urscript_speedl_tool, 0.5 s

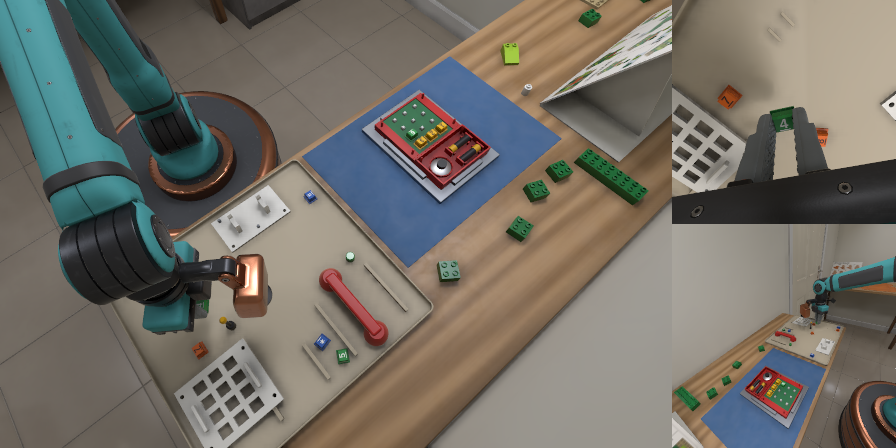R -229 578 137, 0 100 0, -8 0 100, 17. Camera 646, -3 91 42, 100 3 0

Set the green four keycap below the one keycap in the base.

speedl(in_tool([-0.215, 0.139, -0.008, 0.00, -0.01, -0.99]), a=5)
rq_move(255)
